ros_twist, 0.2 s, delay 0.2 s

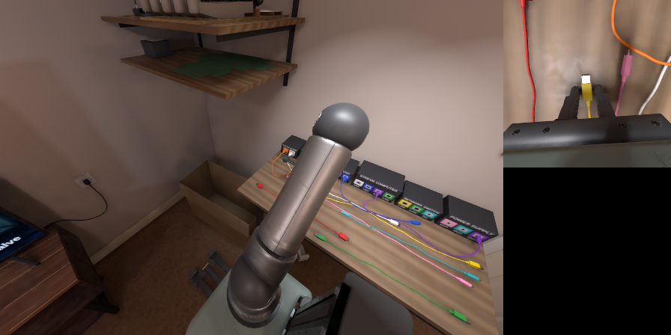R 155 -470 14, 17 3 -98, 15 -99 -1, 24. Base. Camera -17 85 684, 44 -56 -70, -79 -61 0

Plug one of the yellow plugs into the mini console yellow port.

twist: {linear: {x: 0.001, y: -0.004, z: 0.002}, angular: {x: 0.00, y: 0.00, z: 0.00}}
gripper: {position: 0.001}
cmd_vel: {linear: {x: 0.000, y: 0.000}, angular: {z: 0.00}}
